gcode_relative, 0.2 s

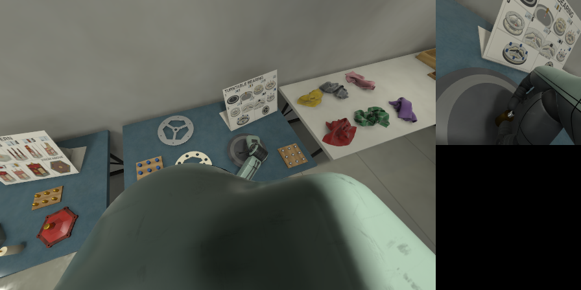R 371 -406 817, 5 -6 -100, 82 -57 7, 14, tips 23 32 129, 24 75 131, 8 54 77, -13 51 68. Base. Camera 87 -30 1678, 41 -22 -89, -47 -88 0

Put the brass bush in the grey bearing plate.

G91 G1 X2.0 Y11.8 Z18.8 A0.0 B0.2 C3.2 S27.0
M100 (thumb) -1.0 -5.6 1.0
M100 (index) -1.0 7.3 -0.1
M100 (middle) 0.0 -1.7 6.5
M100 (ring) 0.0 -0.3 3.9
